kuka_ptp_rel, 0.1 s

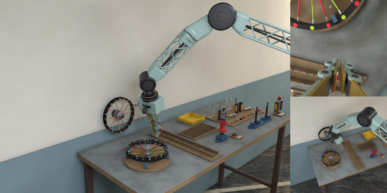R joints 7 64 75 -24 49 -50, 935 -216 74, -11 -29 -95, 87 -49 5, 5. Torso joints 260. Base. Camera 802 1319 733, 12 -95 -28, -99 -12 0

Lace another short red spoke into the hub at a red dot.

PTP_REL {A1 -1.87, A2 -1.54, A3 4.59, A4 -3.20, A5 -2.56, A6 1.51}
GRIP(0.0)
